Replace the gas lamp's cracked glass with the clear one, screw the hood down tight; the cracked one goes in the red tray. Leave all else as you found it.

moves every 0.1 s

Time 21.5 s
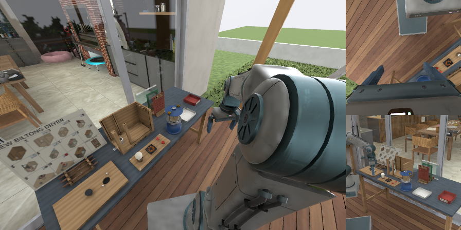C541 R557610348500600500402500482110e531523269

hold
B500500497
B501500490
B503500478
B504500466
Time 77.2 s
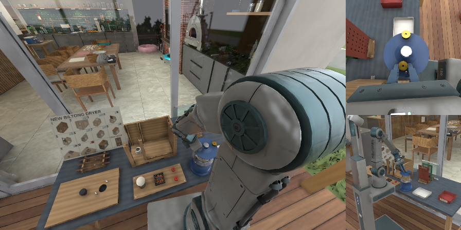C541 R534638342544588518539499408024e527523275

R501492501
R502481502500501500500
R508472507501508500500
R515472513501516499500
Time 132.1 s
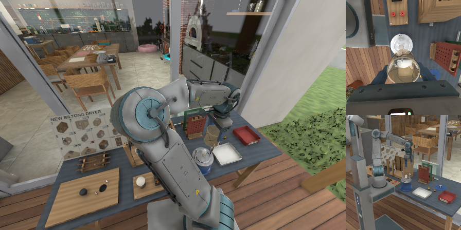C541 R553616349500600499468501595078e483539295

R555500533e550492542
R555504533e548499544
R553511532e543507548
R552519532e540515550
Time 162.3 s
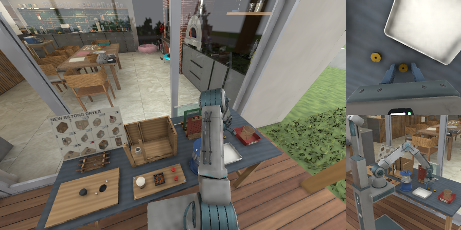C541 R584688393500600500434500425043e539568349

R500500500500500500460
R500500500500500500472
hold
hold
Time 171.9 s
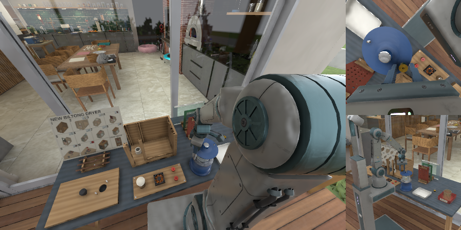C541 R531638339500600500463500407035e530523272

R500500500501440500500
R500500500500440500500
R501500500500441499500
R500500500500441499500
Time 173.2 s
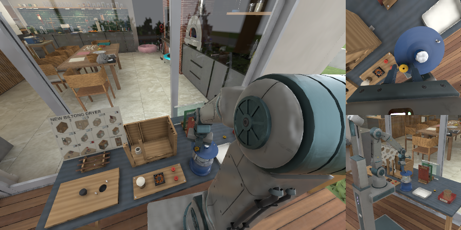C541 R531638339500600500596500473035e531523272

hold
R501500499500500500500
R500500499
R500500499500504500500
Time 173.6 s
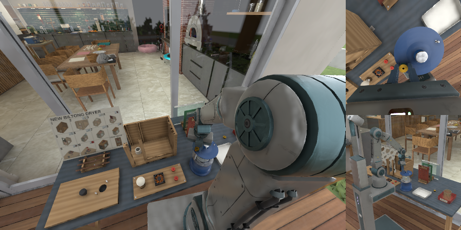C541 R531637339500600500596500473024e531523271

R500500499500523500500
R500500499499544500500
R500500499499557500500
R500500499500560501500
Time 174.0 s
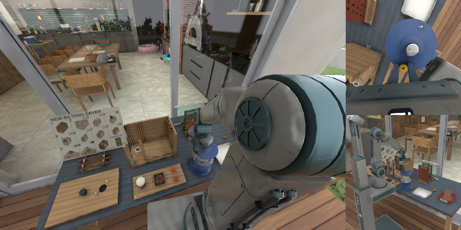C541 R531637339500600500563500422024e531523271

R500500499500559501500
R500500500499559501500
R500500500499559500500
R500500500500560500500
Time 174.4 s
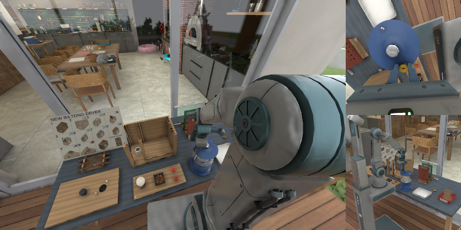C541 R531637339500600500485500401024e531523271

R500500500500560500500
R500500500500560501500
R500500500500559501500
R500500500500559501500
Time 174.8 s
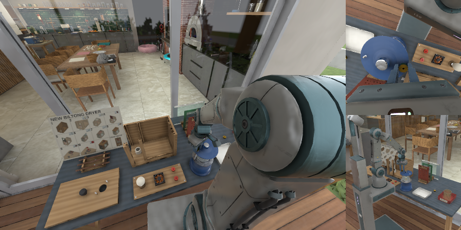C541 R531638339500600501416501445024e530523271

R500500500500559501500
R500500500500560501500
R500500500500560501500
R500500500499559501500
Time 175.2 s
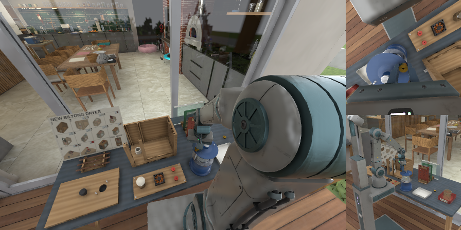C541 R531638339501600501403500525024e530523271

R500500500500559501500
R500500500500560501500
R501500500500560501500
R501500500500559501500
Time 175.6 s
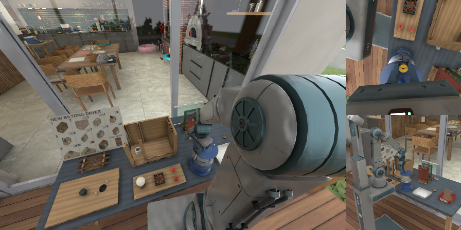C541 R531638339500600500454500589024e530523271

R501500500500559500500
R501500500500560500500
R501500500500560500500
R501500500500559500500
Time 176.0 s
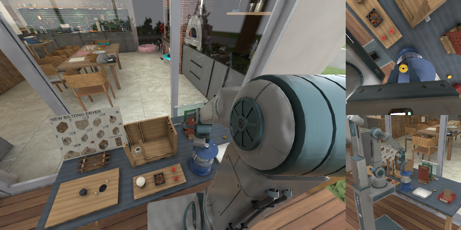C541 R531638339500600500535500594024e530523271

R501500500500559500500
R501500500500560500500
R501500500500560501500
R501500500500555501512
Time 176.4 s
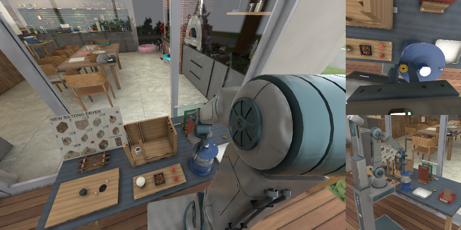C541 R531638339500600500593500537024e529523272

R501500499500536500500
R500500499500515500500
hold
R500500500500496500500
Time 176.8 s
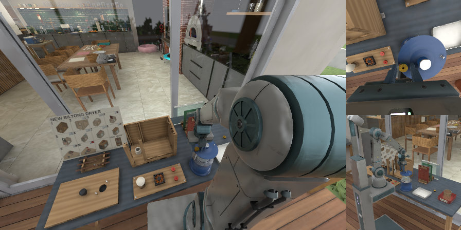C541 R531638339500600500599500516036e529523271

R500500501500476500500
R500500500500455500500
R500500500500443500500
R500500500500441499500
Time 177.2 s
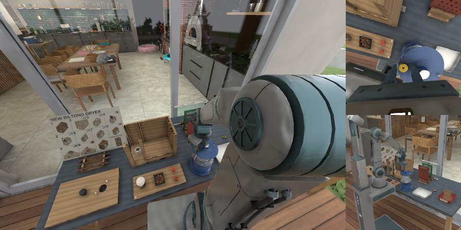C541 R531638339500600500571500570036e529523271

R500500500500441499500
R500500500500441500500
R500499500500441500500
R500499500500440500500
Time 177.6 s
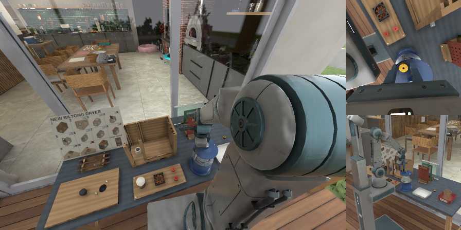C541 R531637339500600500496500600036e530523271

R500500500500440500500
R500500500500441500500
R500500501501441499500
R500500500501441499500
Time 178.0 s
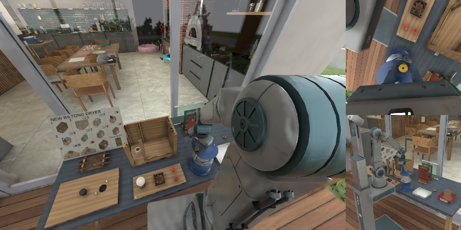C541 R531638339500600501423500564036e530523271

R500500500500440500500
R500500500499440500500
R500500500500441499500
R500500500501441499500
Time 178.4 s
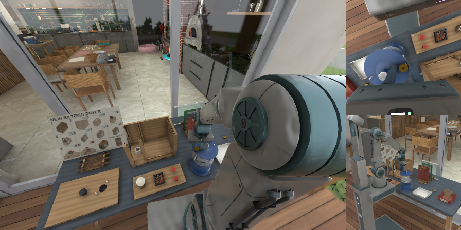C541 R531638339500600501401500486036e530523271

R500500500500441500500
R500500500500441500500
R500500500500440499500
R500500499500440499500
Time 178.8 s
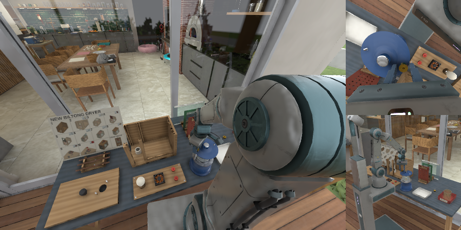C541 R531638339500600500445500417036e530523271

R500500500500441499500
R501500501500441500500
R500500500500440500500
R500500500500440500500
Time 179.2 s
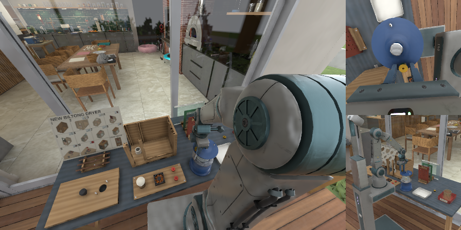C541 R531638339500600500525500403036e531523272

R500500500501441500500
R500500500501441500500
R500500500500441499500
R500500500500444499500
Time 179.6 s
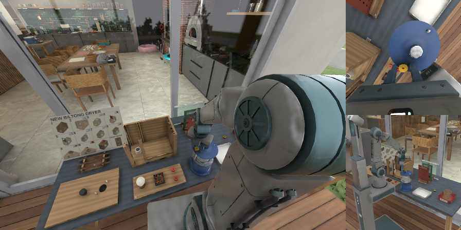C541 R531638339500600500588500453036e531523272

R500500500500464500500
R501499500500485500500
hold
R500500500
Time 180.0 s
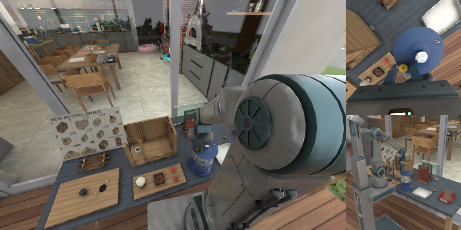C541 R531637339500600500597500474036e531523272

hold
R500500500
R500500501500501500465
hold
hold
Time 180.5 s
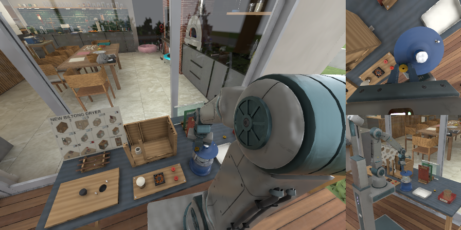C541 R531638339500600500596500473023e531523272

R500500500
R500500500500503500500
R500500500500521500500
R500500500500542501500
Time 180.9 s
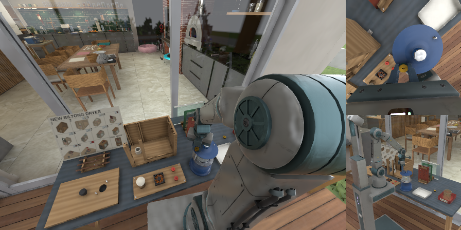C541 R531638339500600500590500456023e531523272

R500500500500553501500
R500500500500555501500
R500500500500555500500
R500500500500556500500
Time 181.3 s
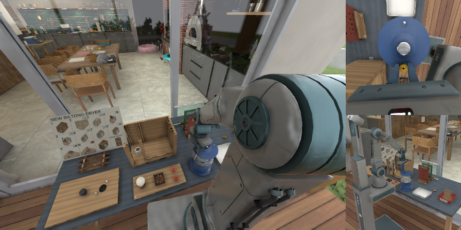C541 R531638339500600500533500406023e531523272

R500500500500556501500
R500500500500555501500
R500500500500555501500
R500500500500556500500
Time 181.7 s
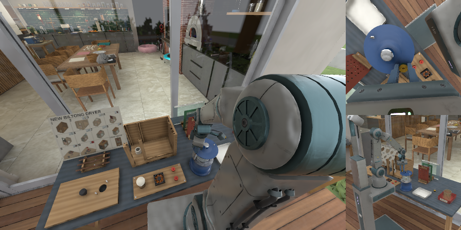C541 R531638339500600500457500410023e531523272

R500500501500556501500
R500500501500555501500
R500500501500555501500
R500500501500556501500
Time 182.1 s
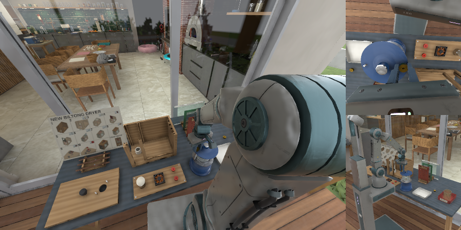C541 R531638339500600500406500466023e530523272

R500500501500556501500
R500500501500555501500
R500500501500555501500
R500500501500556501500
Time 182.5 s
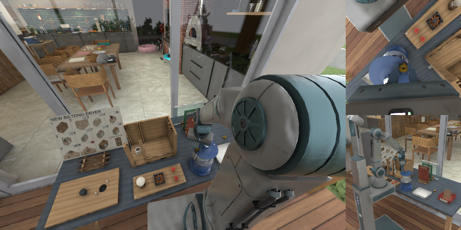C541 R531638339500600500409500542023e530523272

R500500501500556501500
R500500501500555501500
R500500501500555501500
R500500501500556501500
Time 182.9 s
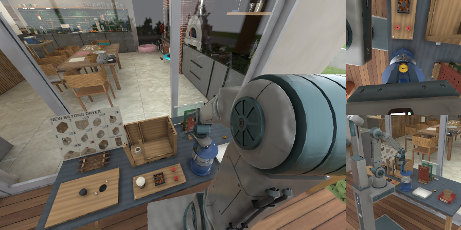C541 R531638339500600500466500594023e530523272

R500500501500556501500
R501500500500555501500
R501500500500555501500
R501500500500556500500
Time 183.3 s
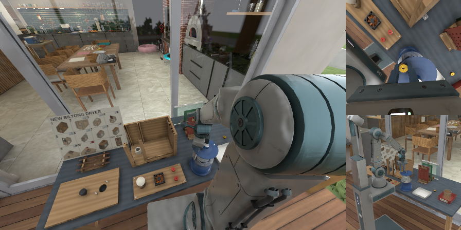C541 R531638339500600500542500591023e530523272

R501500500500556500500
R500500500500556500500
R500500500500555500500
R500500500500552500513
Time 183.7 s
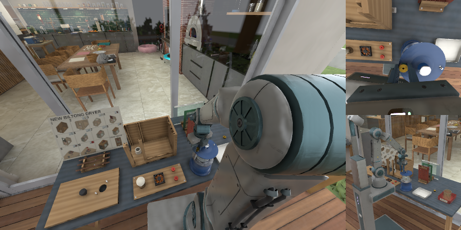C541 R531638339500600500594500535025e529523272

R500500500500534500500
hold
hold
R500500500500496500500
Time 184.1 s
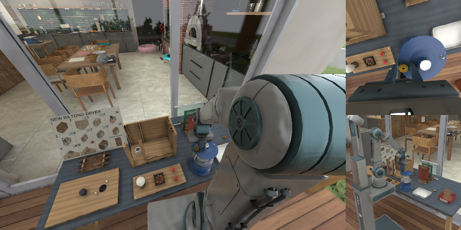C541 R531638339500600500599500515036e529523272

R500500500500477500500
R500500500500456500500
R500500500500443500500
R500500500500441500500
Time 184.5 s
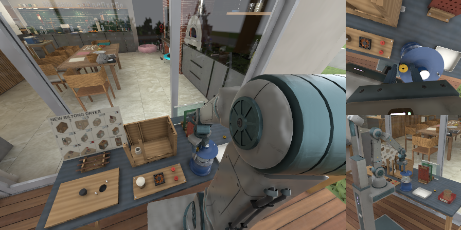C541 R531638339500600500572500570036e529523272

R500500500500440500500
R500500500500440500500
R500500500501441500500
R500500500501441499500
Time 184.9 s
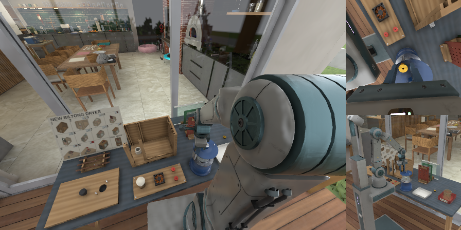C541 R531638339500600501497499600036e530523272

R501500500500441499500
R500500500500440499500
R500500500500440500500
R500500499500441500500
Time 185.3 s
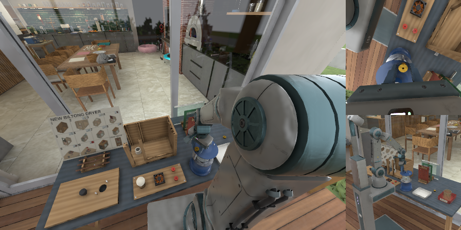C541 R531638339500600501423499564036e530523272

R500500500500441500500
R500500500500441499500
R500499500500441499500
R500500500500440500500
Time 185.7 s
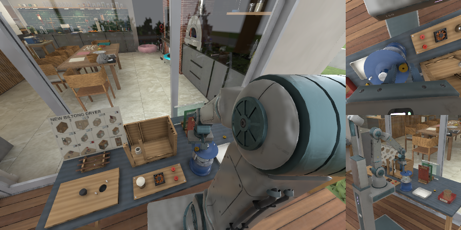C541 R531638339500600500401500486036e530523272

R500500500500440500500
R500500500500441500500
R500500500501441499500
R500500500501441499500
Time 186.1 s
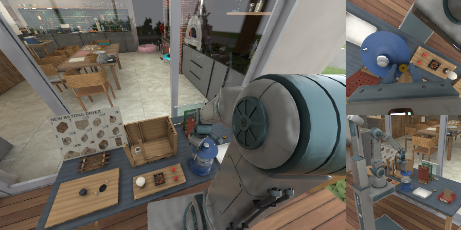C541 R531638339500600501444500417036e530523272

R500500500500440500500
R500500500500440500500
R500500501500441500500
R501500500501441499500
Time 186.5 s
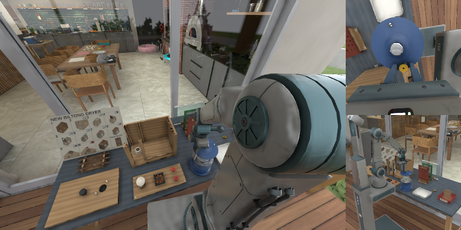C541 R531638339500600500524500403036e531523272

R500500500500441499500
R500500500500440499500
R500500500500440500500
R500500500500444500500
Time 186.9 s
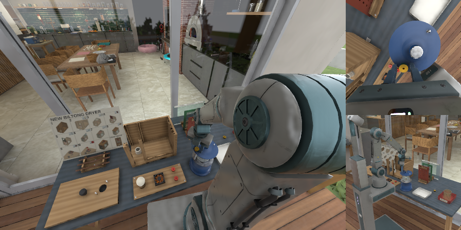C541 R531638339500600500588500453036e531523272

R500499500500464500500
hold
hold
hold
R501500500
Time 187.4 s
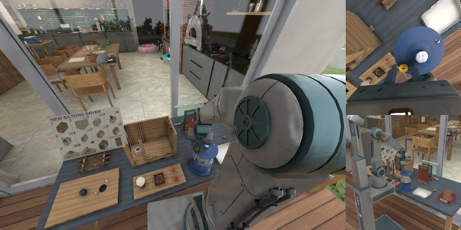C541 R531638339500600500596500473036e531523272

R501500499500500500465
hold
hold
hold
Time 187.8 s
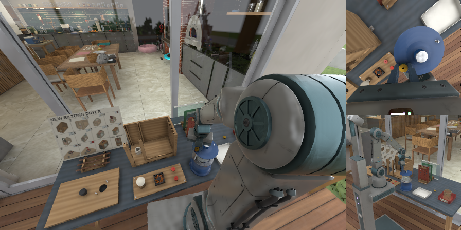C541 R531638339500600500596500473023e531523272

R501500500500504500500
R501500500500523500500
R500500500500544500500
R500500500500557500500
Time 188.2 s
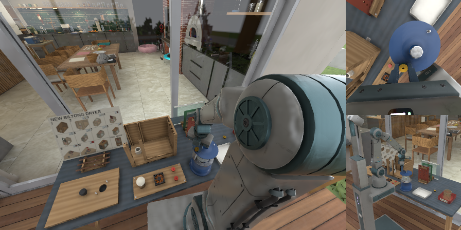C541 R531638339500600500578500437023e531523272

R500500500500559500500
R500500500500559501500
R500500500500559501500
R500500500500560501500
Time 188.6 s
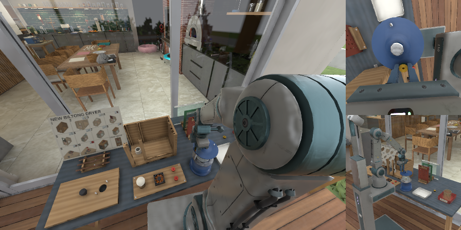C541 R531638339500600500506500400023e531523272

R500500500500560500500
R500500500500560501500
R500500500500559501500
R500500500500559501500
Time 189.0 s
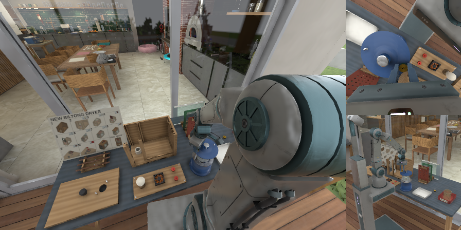C541 R531638339500600500429500429023e530523271

R500500500500559501500
R500500500500560501500
R500500500499560501500
R501500500499559501500
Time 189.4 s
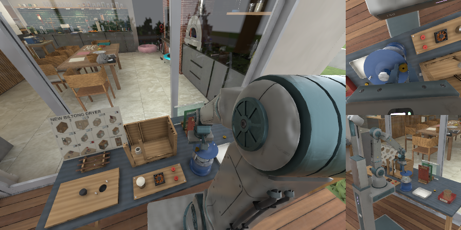C541 R531638339500600500400500505023e530523271

R501500500500559501500
R500500500500559501500
R500500500500560501500
R501500500500560501500
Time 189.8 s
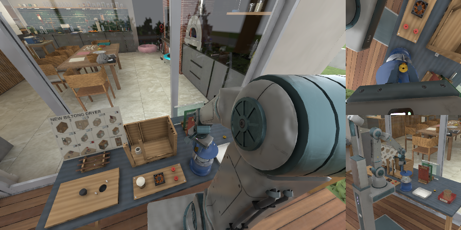C541 R531638339501600500437500577023e530523271

R501500500500560501500
R501500500500559501500
R501500500500559501500
R501500500500559501500
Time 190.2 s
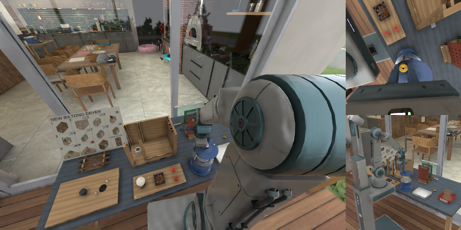C541 R531638339500600500515500599023e530523272

R501500500500560500500
R501500500500560500500
R501500500500560500500
R501500500500559500500
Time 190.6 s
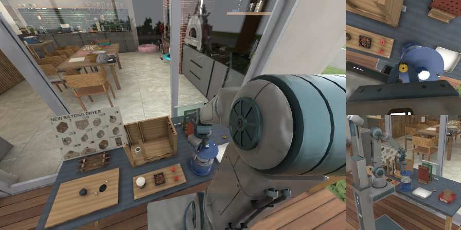C541 R531638339500600500584499555023e530523272

R501500500500555501513
R501500500500536501500
R500500500500515500500
hold
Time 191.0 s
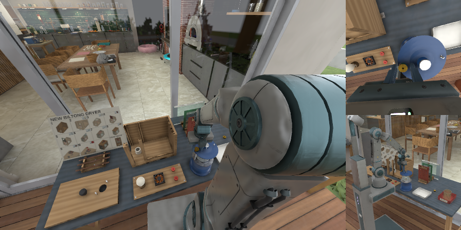C541 R531638339500600500599500515036e529523272

R500500500500496500500
R500500500500478500500
R500500500500458500500
R500500500500446499500
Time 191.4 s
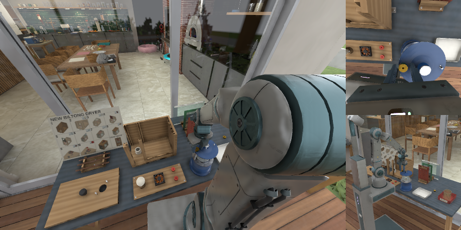C541 R531638339500600500586500552036e529523272

R500500500500444500500
R500500500500444500500
R500500500500444500500
R500500500501443500500
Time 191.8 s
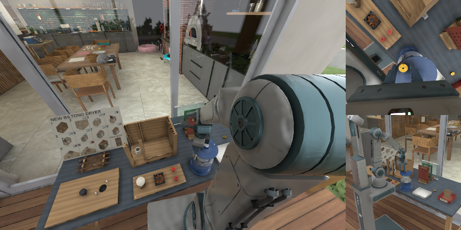C541 R531638339500600500523500597036e530523272

R500500500501443500500
R500500500500444499500
R500500500500444499500
R500500500500444500500
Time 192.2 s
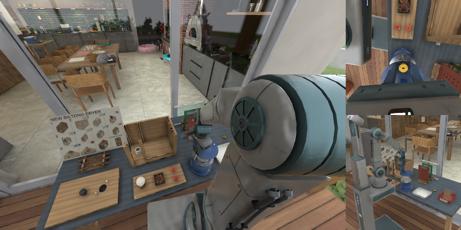C541 R531638339500600501447499585036e530523271

R500500500500443500500
R500500500500443500500
R500500500500444499500
R500500500501444499500
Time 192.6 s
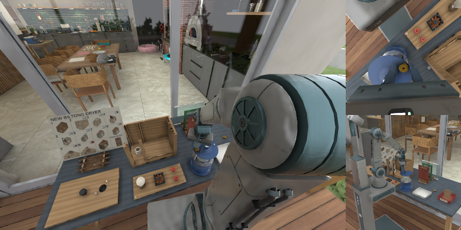C541 R531638339500600500402500521036e530523272

R500500500501444500500
R500500500500444500500
R500500500500444499500
R500500500500443499500
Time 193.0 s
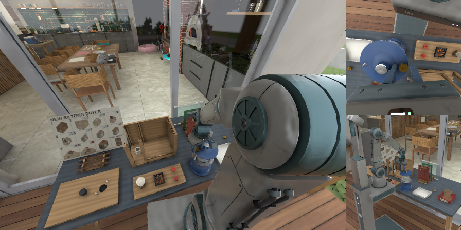C541 R531638339500600501416500445036e530523272

R500500500500443500500
R500500500500444500500
R500500500500448499500
R500499500500466499500
